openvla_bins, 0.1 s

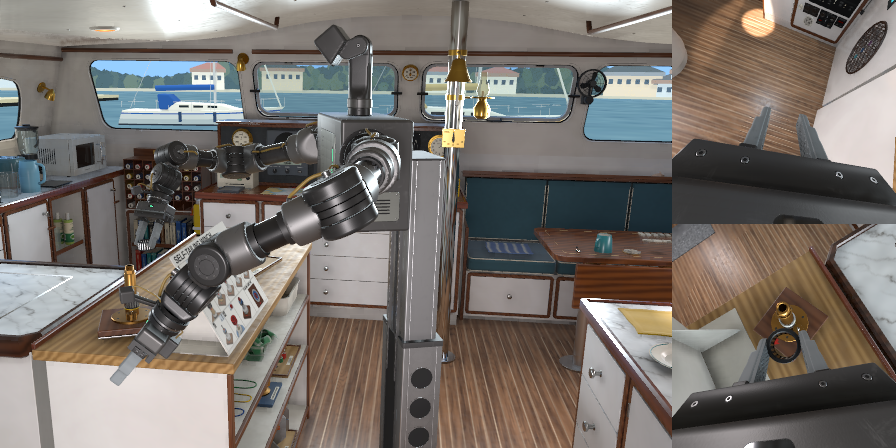R -562 55 1786, -22 94 -27, -91 -10 40, 41. L -386 267 1098, -65 74 16, -1 -23 97, 37. Camera 707, 1 -97 -23

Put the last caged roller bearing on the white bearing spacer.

121 132 116 128 128 128 68 128 128 128 128 128 128 86
